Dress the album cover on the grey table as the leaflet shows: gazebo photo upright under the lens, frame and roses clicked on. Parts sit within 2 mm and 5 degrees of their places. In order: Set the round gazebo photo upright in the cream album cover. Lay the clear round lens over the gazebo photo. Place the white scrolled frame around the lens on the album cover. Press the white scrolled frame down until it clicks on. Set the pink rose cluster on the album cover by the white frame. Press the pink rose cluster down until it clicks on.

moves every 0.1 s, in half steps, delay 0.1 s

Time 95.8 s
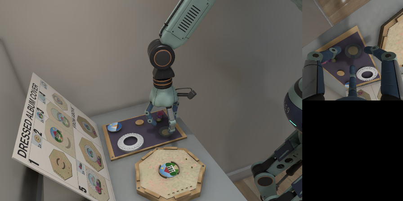C531 R502620414501600500435501424065t500459647i535521646m465520646e562496420

hold
R499518498t500503500i497498500m503498500
R499536498t500506499i493496499m507496499
R497536499t500502500i498498500m503499500
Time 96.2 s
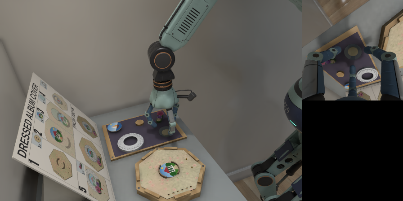C531 R502624414501600500435501424060t500462647i532519646m468519646e561498419

R498526501i501500500m499501500
R500514500
Rt500499500
hold
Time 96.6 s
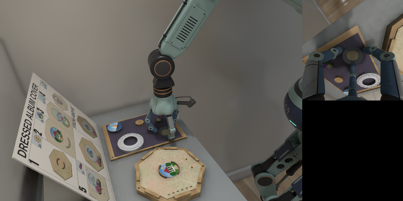C531 R501628414501600501435501424061t500462647i533519646m467519646e559501419

Rt500505500i496498501m504498501
Rm504498500
Rt500505500i496498500m504497500
Rt500505500i495497500m504497500
Rt500502500i498499500m501499500
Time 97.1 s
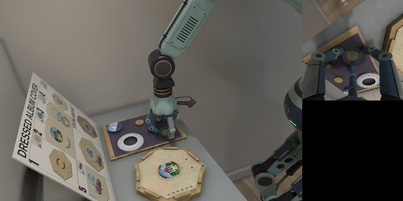C531 R501628414501600501435501424052t500466647i530517647m470517647e559501419

Rt500503499i495497499m504498499
Rt500507498i491494497m509495497
hold
hold
Rm507496498
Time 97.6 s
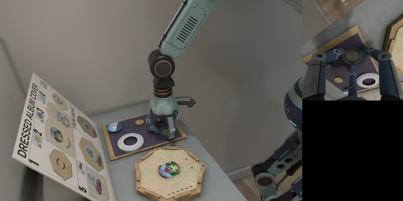C531 R501628414501600501435501424049t500468647i528516647m472516646e559501419

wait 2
R499484498
R500468492
R501458468503500501500
R500456439504500501500
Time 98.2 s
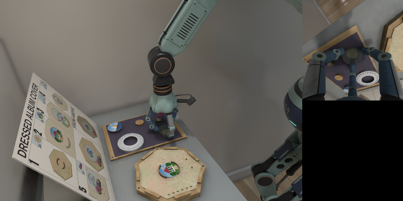C531 R501623412501600501434501425049t500468647i528516647m472516646e562497418

R500470412507500502500
R500488398507500502500
R501500393507500502500
R501500393509500503500
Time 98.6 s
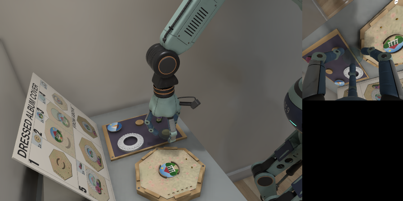C531 R501618393499600506434504425049t500468647i528516647m472516646e564497406

R501500393507500504500
R500504404505500503500
R500512431
R499516463
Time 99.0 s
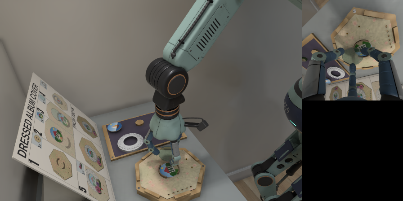C531 R501619372497599512434507425049t500468647i528516647m472516646e564503394

R499512484
R499506496
R500504500
hold
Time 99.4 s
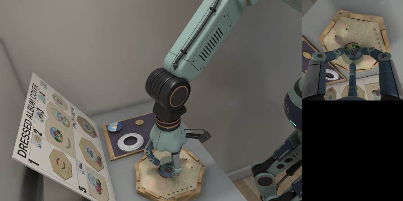C531 R501621369497599511434507425049t500468647i528516647m472516646e563505393

hold
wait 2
R500508500
R501516502
R499516503
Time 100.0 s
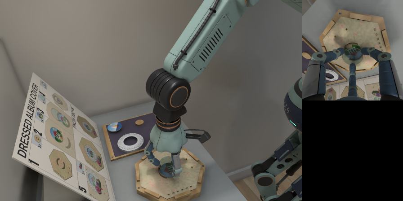C531 R501622369497599511434507425049t500468647i528516647m472516646e563506393

R498512501t500505499i493497498m506497499
R500506500t500502499i498499499m502499499
Rt500499500i501500500m499501500
Rt500497500i503501500m497502500
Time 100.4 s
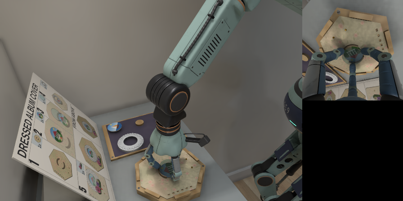C531 R501624369497599511434507425050t500467647i528517647m471517647e562506393

Rt500495500i505502500m496502500
Rt500494500i506503500m495503500
Rt500496500i506503500m497502500
Ri506503501m499501500
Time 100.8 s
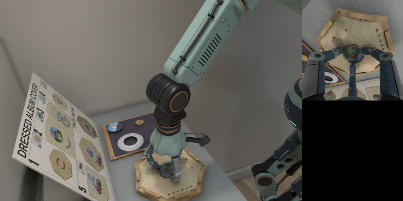C531 R501624369497599511434506425060t500462647i532518646m467519647e562506393

hold
hold
R497484503t500488500i515509500m490506500
R489470512t500479500i526515499m482510500
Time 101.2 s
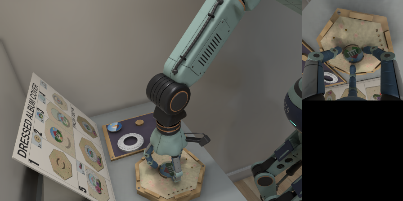C531 R501623369497599511434506425068t500458647i538521647m465521647e562506393

R468468537498500499500i518511499
R449476560i507504499
R437488574493500498500i498499500
R432496578491500497500
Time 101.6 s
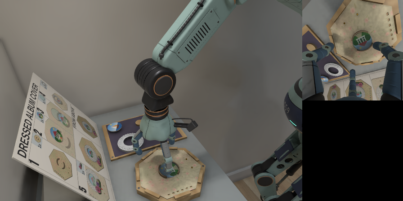C531 R491618380498600508434505425105t500440647i554531646m449530647e560506400

R430500580491500497500
R432500579493500498500
R436502576494500500500
R441506568496500499500
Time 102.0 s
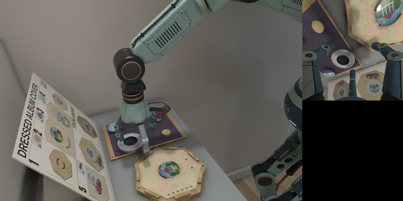C531 R477618397501600502435502424104t500440647i552530646m449530647e552516410

R458512546
R477518526
R490512509
R499506502
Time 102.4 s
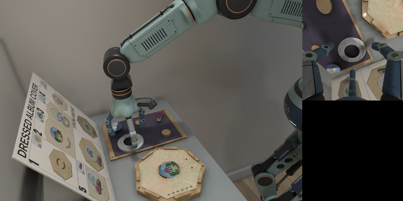C531 R470621404501600501434501424104t500440647i552530647m448530647e549524414

R500502500
hold
hold
R501518502t500502500i499499500m501499500
R499534504t500506500i494496500m506497500
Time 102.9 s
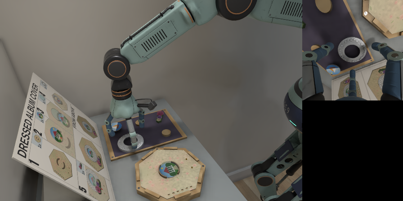C531 R470621404501600501434501424104t500440647i552530647m448530647e549524414

R499536503t500501500i499500500m501500500
R498526501t500505500i494497500m506497500
R500514500t500499500i501501500m499501500
hold
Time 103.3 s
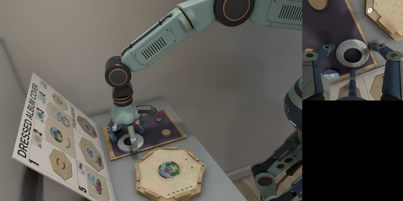C531 R470628405501600501434501425095t500444647i548528647m453528647e548528414

Ri502501500
Rt500505500i494497500m504497500
Rt500501500i498499500m502499500
Rt500505500i493496500m507496500
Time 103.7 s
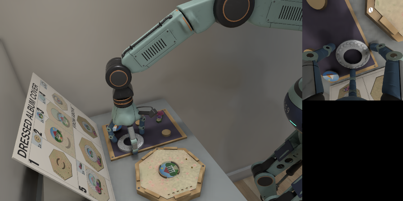C531 R470628405501600501434501425092t500446647i546527647m454527647e548528414

Rt500508500m504497500
Rm504497500
Rt500499500m504498500
Rt500502499i490494499m510494499
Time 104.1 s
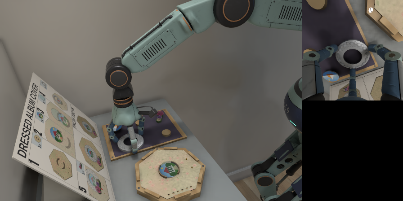C531 R470628405501600501434501425086t500449647i544526647m456526647e548528414

Rt500507499i485491498m515491498
Rt500510499i485492498m515492498
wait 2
R500484500
R505466494
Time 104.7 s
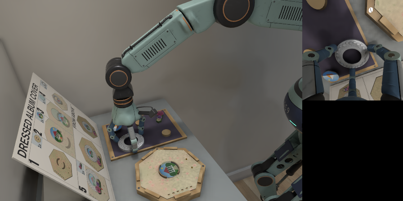C531 R470628405501600501434501425084t500448647i543524647m457524647e548527414

R521452475
R540452454
R557468434
R568486421
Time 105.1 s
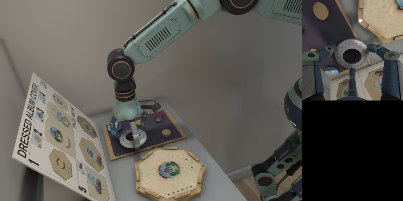C531 R476618398500600501434501425084t500449647i543524646m457524647e553514410

R570496416
R570498416498500499500
R571498417
R565500426
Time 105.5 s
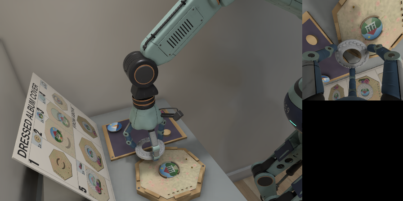C531 R491618380500600501434501425084t500449647i543524647m457524647e560505401

R549506443
R527510466
R512510484
R503506495
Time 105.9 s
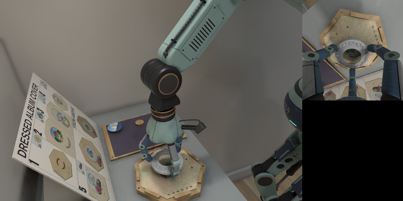C531 R500619369501600500434501425084t500449647i543524647m457524647e563503397

R500502500
hold
R500500500
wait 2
R500510500
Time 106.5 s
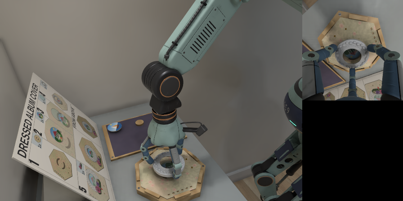C531 R501620369501600500434501425084t500449647i543524646m457524647e562503397

R500520500
R500522500
R500516500
R500512500
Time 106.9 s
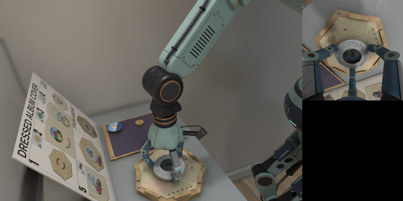C531 R501623369501600500434501424084t500449647i543524646m457524647e561506396

R500510500t500507500i489494499m511495499
R500506500t500502500i496498500m504498500
R500502500t500499500i501501500m499501500
Rt500497500i502502500m497501500
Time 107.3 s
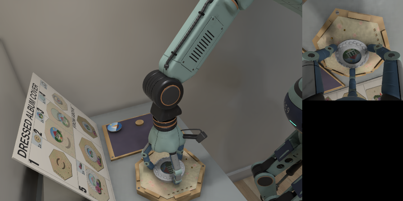C531 R501625369501600500434501425087t500447647i544525647m456525647e561506396

Ri502501500m498501500
hold
Rt500501500i501501500m499501500
Rt500501500
Rm499501500
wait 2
R500492500m500501500
R501482502t500506500i495497500m505498500
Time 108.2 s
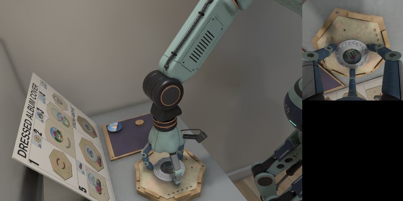C531 R501624369501600500434501425091t500446647i546526647m454526647e561506396

R501480502t500512500i490494500m511495500
R501484502t500512500i490494500m510494500
R501492502t500505499i493496499m507496499
R500496500t500521494i474485491m526485491
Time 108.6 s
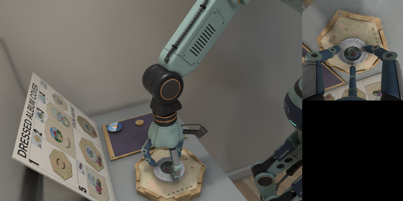C531 R501621369501600500434501424068t500458647i536521647m464521647e562504397

Rt500509498i489494497m511493497
Rt500521495i477487492m523487492
Rt500492503i511507504m489506504
Ri512507505
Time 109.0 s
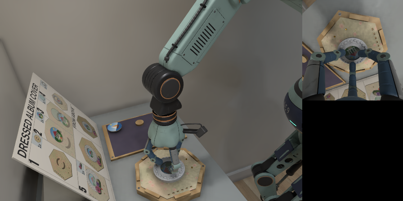C531 R501621369501600500434501424028t500475643i518510641m482510641e562504397

Rm485509505
hold
hold
R500506500
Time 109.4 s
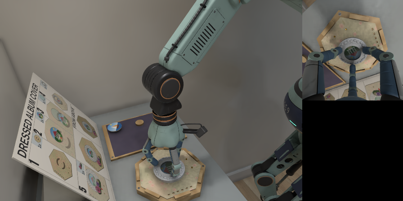C531 R501621369501600500434501424059t500462646i532518647m468519646e562504397

R500512500
R500518500
R500520500
R502526501
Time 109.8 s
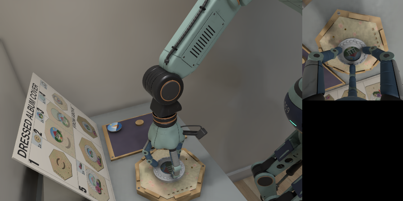C531 R500622369500600500434500424059t500462646i532518646m468518646e561505397

R503534501i501502501
R503536501t500500501m499501501
Ri498500501m501499501
Rt500509499i488494498m512493498
Rt500517496i478488493m522487493
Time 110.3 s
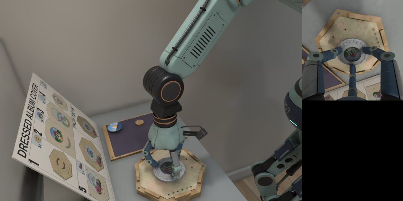C531 R500623369500600500434500424059t500462646i533518645m467519646e561505396

Rt500521494i473485490m527485490
R500534500t500518495i479488493m520488493
Rt500507499i486493497m513493497
Rt500503500i492496499m507497499
R502526501t500500501i495498500m504499500
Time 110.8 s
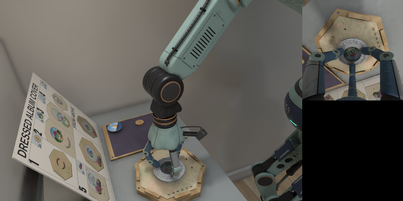C531 R500623369500600500434500424050t500468645i530516645m471516645e561506396

R502512501t500499501i496499500m503499500
R502496508i497499501m502500501
R501480516t500495501i501501501m498502501
R498470540502496499500t500492501i505503501m494504501
